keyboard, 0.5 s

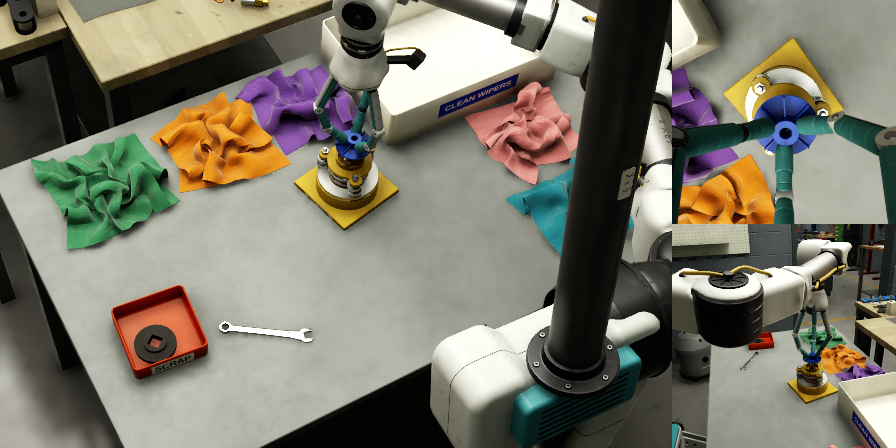R 101 1335 1092, 0 100 0, -42 0 -91, 17, tips 0 -15 199, 15 9 200, -10 6 199. Base. Camera 1468, 5 82 57, 100 -6 0

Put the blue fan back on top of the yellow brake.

> a4 f1 w1 x15
